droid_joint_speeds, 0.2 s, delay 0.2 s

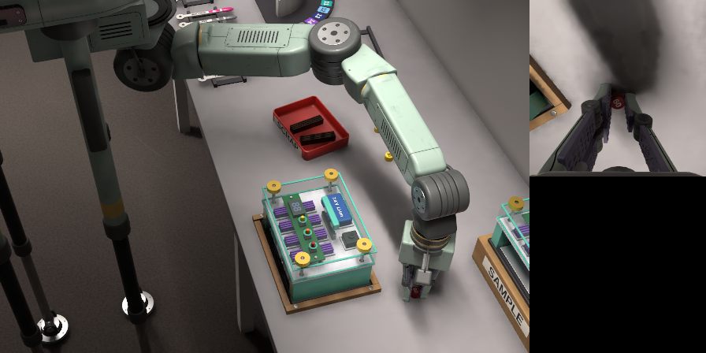R joints 19 98 97 71 80 86 31, 590 -512 20, 0 0 -100, 86 -51 0, 15. Torso joints 618. Base. Camera 110 -1181 1135, 20 66 -73, 96 -28 0

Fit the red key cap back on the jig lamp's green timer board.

[0.01, 0.20, -0.14, -0.07, -0.14, 0.22, 0.04, 0.95, 0.000, 0.000, 0.000, 0.00]
